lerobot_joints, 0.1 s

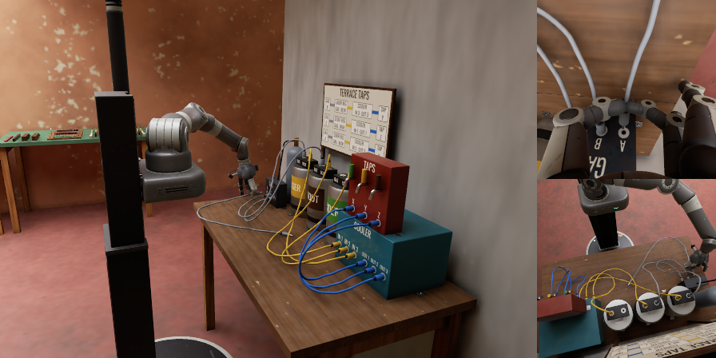R joints -69 84 -43 51 -125 -61 147, 573 542 46, 22 -7 -97, 5 100 -6, 0, tips 0 -12 158, 30 94 177, 0 6 160, -30 94 177. Torso joints 849. Base. Camera -150 -1258 696, 40 87 -28, 91 -41 2
{"j1.pos": -68.7, "j2.pos": 83.5, "j3.pos": -42.8, "j4.pos": 51.1, "j5.pos": -125.3, "j6.pos": -61.0, "j7.pos": 147.0, "grip.pos": 0, "thumb_x.pos": 0.0, "thumb_y.pos": -12.2, "thumb_z.pos": 157.7, "index_x.pos": 30.3, "index_y.pos": 93.7, "index_z.pos": 176.9, "middle_x.pos": 0.0, "middle_y.pos": 5.9, "middle_z.pos": 159.9, "ring_x.pos": -30.3, "ring_y.pos": 93.8, "ring_z.pos": 176.6, "t1.pos": 848.5, "forward.pos": 0.0, "left.pos": 0.0, "turn_left.pos": 0.0}

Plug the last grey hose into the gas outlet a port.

{"j1.pos": -65.2, "j2.pos": 84.7, "j3.pos": -41.6, "j4.pos": 45.5, "j5.pos": -124.9, "j6.pos": -65.9, "j7.pos": 146.6, "grip.pos": 0, "thumb_x.pos": 0.0, "thumb_y.pos": -3.9, "thumb_z.pos": 153.2, "index_x.pos": 30.3, "index_y.pos": 93.9, "index_z.pos": 176.8, "middle_x.pos": 0.0, "middle_y.pos": -6.3, "middle_z.pos": 152.1, "ring_x.pos": -30.3, "ring_y.pos": 94.3, "ring_z.pos": 176.4, "t1.pos": 848.5, "forward.pos": 0.0, "left.pos": 0.0, "turn_left.pos": 0.0}
